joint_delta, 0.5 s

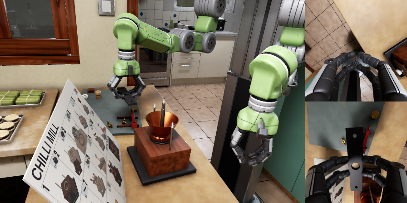R joints -10 8 76 25 126 140 -32, 569 -109 154, 0 -1 -100, -98 21 0, 27, tips 18 -22 130, 18 20 129, -18 20 130, -18 -22 130. L joints 20 -25 79 62 112 157 -142, 436 328 116, 0 0 -100, 59 -81 0, 4, tips 18 10 147, 18 -10 147, -18 -10 147, -18 10 147. Torso joints 743. Base. Camera 935 569 490, -53 -74 -42, -82 57 5

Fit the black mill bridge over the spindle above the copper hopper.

R360718413409435587583485t500507497i500488494m500487494r500514494 L501499500501501500500499t500500499i500500500m500500500r500500500 B500500500
